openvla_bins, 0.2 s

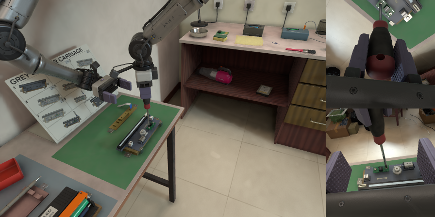R -163 -65 822, 90 30 -31, -43 55 -72, 94. L -65 -60 778, 3 80 60, -11 -59 80, 32. Base. Camera 621, -4 -80 -60

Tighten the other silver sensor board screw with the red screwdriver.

128 128 128 128 128 128 254 128 123 125 128 127 127 0 128 128 128
